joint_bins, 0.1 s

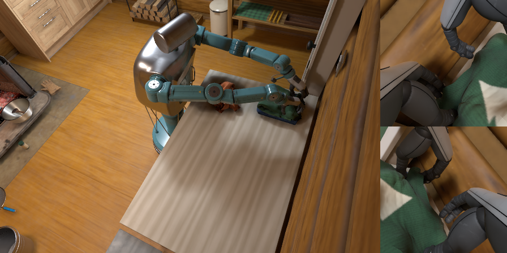R joints 99 -10 -65 16 58 -46 1, 789 -14 69, 17 -1 -98, 90 41 15, 58, tips 15 8 125, 21 81 125, 4 80 125. L joints 91 5 -52 37 44 -53 7, 800 105 65, 18 -1 -98, -93 31 -17, 25, tips 15 -27 124, 21 -67 125, 4 -68 125. Torso joints 172. Base. Camera 707 -932 1223, -30 47 -83, 92 38 -11

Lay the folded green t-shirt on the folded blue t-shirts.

128 128 128 128 128 128 128 147 128 127 128 128 128 128 128 128 128 128 128 128 128 128 128 128 62 128 128 128 128 128 128 128 128 128 128 128 128 128
